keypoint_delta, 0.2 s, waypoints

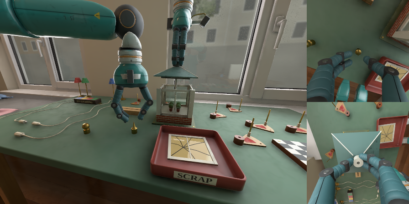R 87 -23 414, -3 100 -3, -24 -4 -97, 12, tips 0 -17 145, 12 11 146, -12 14 146. L -61 135 303, -1 100 0, 99 1 14, 25, tips 0 22 145, 12 -21 147, -12 -21 146. Base. Head 7 17. Camera 196, 0 30 96, 100 0 0

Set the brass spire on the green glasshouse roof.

R499504500501499489508501511t500518492i500491497m500478489 L499504501498500499507500501t500499500i500501500m500500500 B500500500 E501500
